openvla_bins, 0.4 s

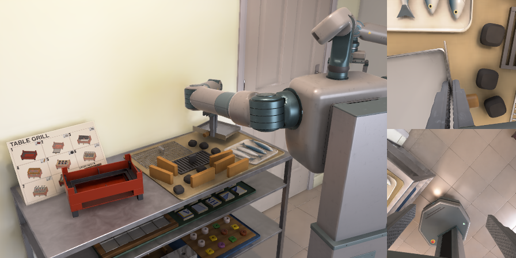R 670 -183 1664, 1 92 40, 93 13 -33, 128. L 104 25 1973, 1 92 40, -61 32 -72, 6. Base. Camera 873, -1 -92 -40

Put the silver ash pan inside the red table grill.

128 128 127 128 128 128 255 99 126 59 129 108 120 0 128 128 128
